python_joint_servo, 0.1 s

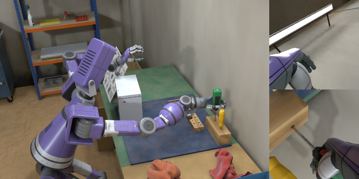R joints 103 3 -52 43 -19 -40 -34, 852 -120 1033, 74 -67 4, 67 71 -22, 0, tips 11 46 119, 19 51 120, 2 52 123, -12 52 120. L joints 76 111 -48 129 -82 -42 158, 490 321 1227, 98 -18 -5, 2 36 -93, 54, tips 15 -12 124, 21 -81 125, 4 -81 125, -13 -82 122. Torso joints 353. Base. Camera 116 -1457 1999, 15 86 -49, 98 -21 -6
right.servo_j([1.806, 0.054, -0.908, 0.753, -0.325, -0.691, -0.589])
right.gripper.move(0.000)
right.move_thumb(0.011, 0.046, 0.119)
right.move_index(0.019, 0.051, 0.120)
right.move_middle(0.002, 0.052, 0.123)
right.move_ring(-0.012, 0.052, 0.120)
left.servo_j([1.320, 1.934, -0.835, 2.249, -1.439, -0.735, 2.766])
left.gripper.move(0.054)
left.move_thumb(0.015, -0.012, 0.124)
left.move_index(0.021, -0.081, 0.125)
left.move_middle(0.004, -0.081, 0.125)
left.move_ring(-0.013, -0.082, 0.122)
torso.move(0.353)
base.move(0.000, 0.000, 0.000)

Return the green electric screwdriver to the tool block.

right.servo_j([1.807, 0.053, -0.906, 0.754, -0.321, -0.693, -0.592])
right.move_thumb(0.020, 0.077, 0.100)
right.move_index(0.019, 0.037, 0.113)
right.move_middle(0.005, 0.041, 0.118)
right.move_ring(-0.012, 0.049, 0.120)
left.servo_j([1.320, 1.935, -0.836, 2.250, -1.440, -0.737, 2.767])
left.move_middle(0.004, -0.082, 0.125)
left.move_ring(-0.013, -0.081, 0.122)
